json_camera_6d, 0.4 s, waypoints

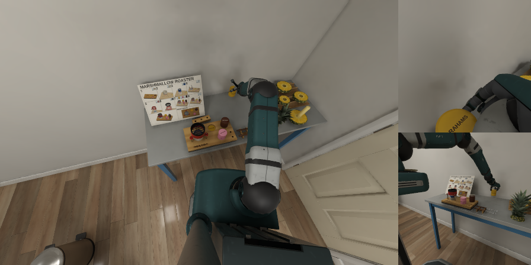R 274 -345 1048, -41 -2 91, 75 -58 32, 33, tips 15 13 124, 15 79 126, 6 44 66. Base. Camera 1722, 0 -49 -87
{"arm": {"position": [0.274, -0.345, 1.048], "rotation": [-0.524, -0.814, -0.250, 0.748, -0.580, 0.322], "gripper": 0.033, "thumb": [0.015, 0.013, 0.124], "index": [0.015, 0.079, 0.126], "middle": [0.006, 0.044, 0.066]}, "base": [0.000, 0.000, 0.000]}

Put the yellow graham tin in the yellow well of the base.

{"arm": {"position": [0.205, -0.291, 1.005], "rotation": [-0.573, -0.775, -0.266, 0.690, -0.632, 0.352], "gripper": 0.019, "thumb": [0.016, 0.034, 0.121], "index": [0.017, 0.059, 0.122], "middle": [0.006, 0.044, 0.063]}, "base": [0.000, 0.000, 0.000]}
